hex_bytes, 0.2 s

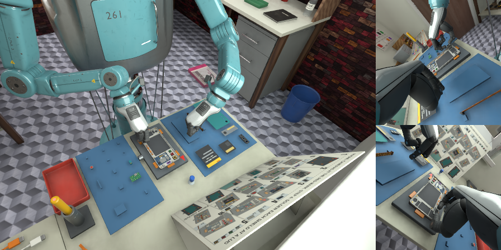R -114 610 429, 0 100 0, 57 0 -82, 5, tips 18 32 106, 18 61 108, 6 43 67. L 73 590 449, 0 100 0, 75 0 66, 0, tips 21 -44 80, 17 -47 124, 6 -44 74. Base. Camera 641, 7 77 63, 100 -9 0

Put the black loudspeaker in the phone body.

80E7F4851800800800FC6800800800800800800800800800800800800800800800FFF800800800800800800800800800800800800
